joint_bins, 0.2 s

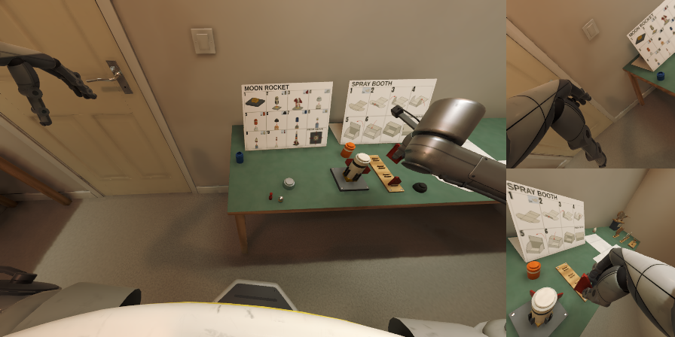R joints 33 77 -33 135 41 -106 115, 558 -426 210, 20 3 -98, 51 -86 8, 0, tips 17 42 134, 25 59 135, 7 57 135, -11 47 60. L joints 9 85 31 128 87 -95 38, 470 480 383, 0 0 -100, -100 0 0, 104, tips 9 10 133, 25 -112 135, 7 -113 135, -11 -113 131. Torso joints 636. Base. Camera 131 7 592, 65 6 -76, 9 -100 0

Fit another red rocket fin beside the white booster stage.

147 118 82 132 125 105 188 0 128 128 128 128 128 128 128 128 128 128 128 128 127 127 128 129 127 128 128 255 128 128 128 128 128 128 128 128 128 128 128 128 130 128 128 128
